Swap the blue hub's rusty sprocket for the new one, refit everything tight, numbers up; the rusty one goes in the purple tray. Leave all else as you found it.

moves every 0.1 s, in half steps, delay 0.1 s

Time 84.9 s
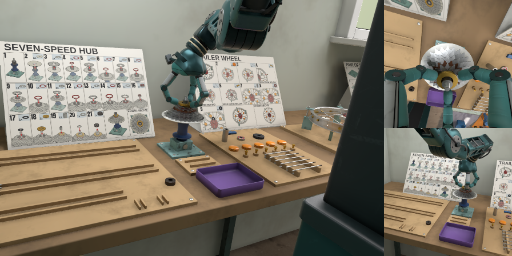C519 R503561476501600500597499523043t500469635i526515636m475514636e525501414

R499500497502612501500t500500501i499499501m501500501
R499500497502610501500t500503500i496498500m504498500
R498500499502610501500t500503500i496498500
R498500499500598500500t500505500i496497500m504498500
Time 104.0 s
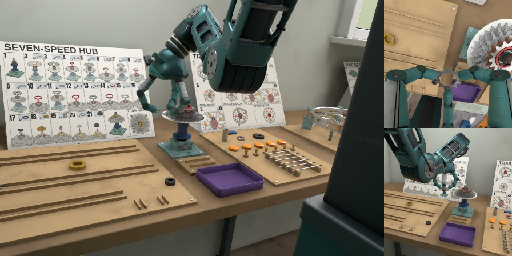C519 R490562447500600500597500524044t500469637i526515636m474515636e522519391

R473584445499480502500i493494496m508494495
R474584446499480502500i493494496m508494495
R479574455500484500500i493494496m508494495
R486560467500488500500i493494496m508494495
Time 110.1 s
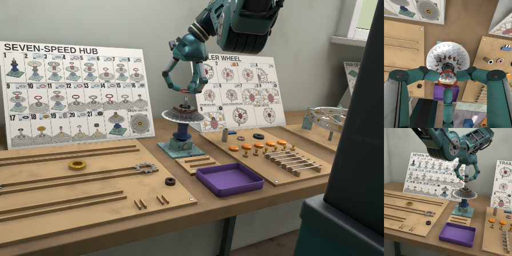C519 R503550475500600500599500514035t500473636i522513636m478513636e526503413

R500486500
hold
hold
hold
R494498494500504500500
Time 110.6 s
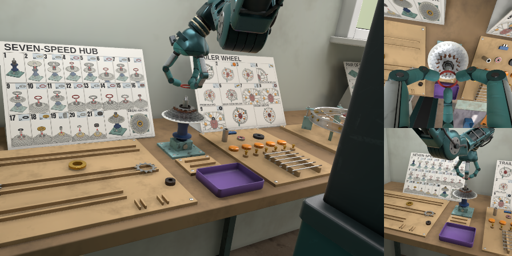C519 R503547475500600500599500514035t500473636i522513636m478513636e526502413

R484498487500508500500
R472500476500512500500
R461506463500518500500
R447516451500524500500
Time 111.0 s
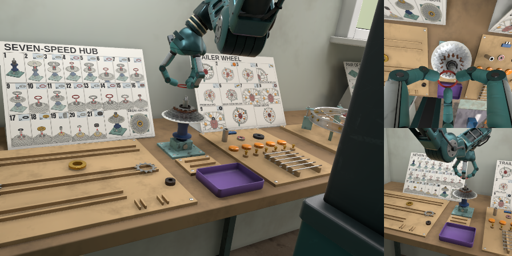C519 R500547473500600500600500508035t500473636i522513636m478513636e524505410

R440528443500530500500
R440544443500530500500
R442558447500528500500
R447568451500526500500
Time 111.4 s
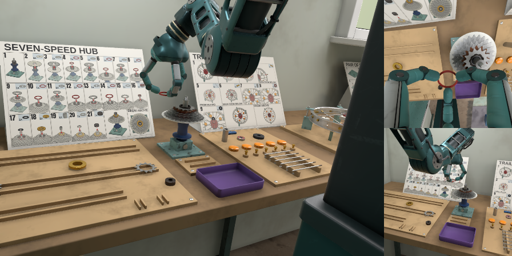C519 R488553461500600500599500488035t500473636i522513636m478513636e520514398

R452574454499524502500
R456578459501522503500
R459582462502520501500
R459582462500518500500
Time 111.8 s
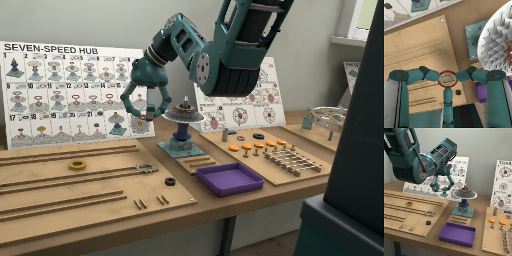C519 R477569452500600499595500470035t500473636i522513636m478513636e518521386

R462576464500518500500t500505497i492494495
R470564471502514501500
R479552480502510501500i492494495
R488540489502506501500i492494495
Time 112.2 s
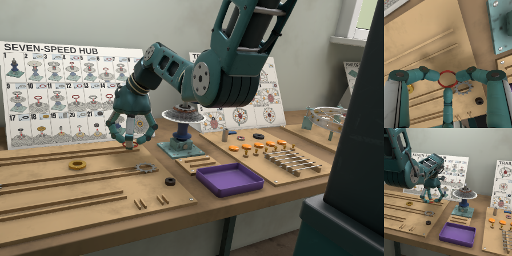C519 R469585444500600499591499458035t500473636i522513636m478513636e516523379

R494530494502504501500i492494495
R497526496i492494495
R498522499t500504498i494495497m505496498
Rt500501499i498498499m502499499
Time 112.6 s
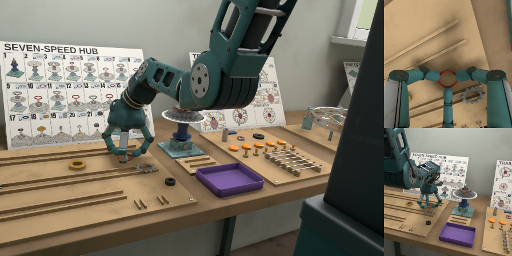C519 R467592442500600500589500454035t500473636i522513636m478513636e515523378

Rt500499500i501500500m499500500
R500500500t500498500i501501500m499501500
Rt500497500i502501500m498501500
Rt500496500i504502500m496502500
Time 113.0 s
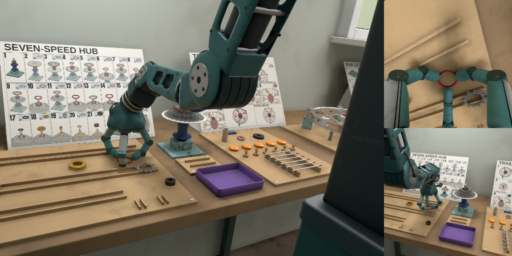C519 R467594442500600500589500455035t500473636i522513636m478513636e515523378

Ri504502500m496503500
Rm496503500
R500498500
R500490500m498501501
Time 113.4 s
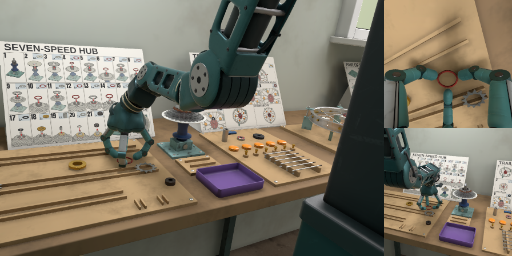C519 R467594442500600500589500455044t500469636i526515636m474515636e515523378

R500480500
R500462500m500500501
R500450500t500500501
R500458500
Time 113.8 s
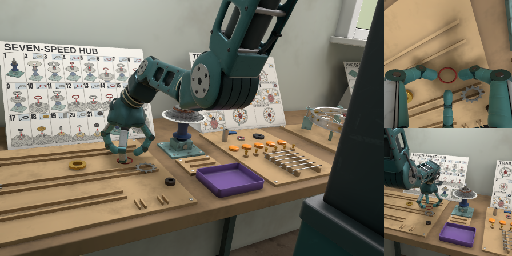C519 R467589442500600500589500455046t500468636i527515636m472516637e516523377

R501474498
R501486498
hold
hold
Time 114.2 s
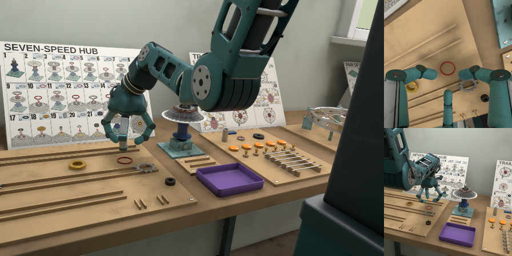C519 R467583442500600500589500455046t500468637i527515636m473516637e516524377

hold
Rt500499502i502501502m499501502
Rt500488510i512507510m489506510
Rt500470516i528516517m472516516
Rt500458513i537521513m463521513
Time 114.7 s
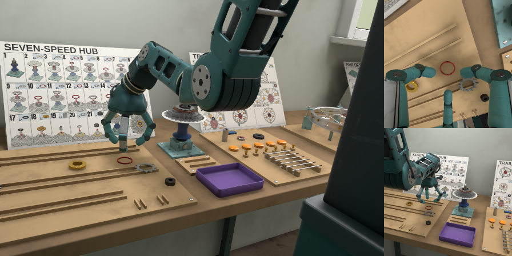C519 R467583442500600500589500455062t500461644i534520644m466520644e516524377

Rt500462505i532519505m468519505
Rt500477499i520511499m481511499
hold
hold
